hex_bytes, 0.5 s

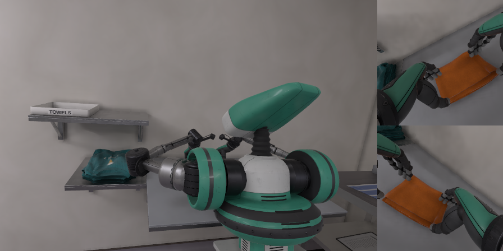R 217 442 1175, -16 98 -15, -42 7 90, 69, tips 15 5 124, 21 89 125, 4 89 125, -12 90 121, -27 92 108. L 82 438 1124, 22 98 1, 29 -5 -96, 67, tips 15 -6 124, 21 -88 126, 4 -88 125, -13 -88 122, -27 -89 109. Base. Camera 1354, 2 19 98, 100 -9 0

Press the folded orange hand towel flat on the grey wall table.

7DC6B19787DD7FD83D38A8007EA80080081D80080081D80080081D8007FF8117F77A195D9868047FF84338B7FF81A8008007E08008007E68008007E28007FC7D97EB800800800
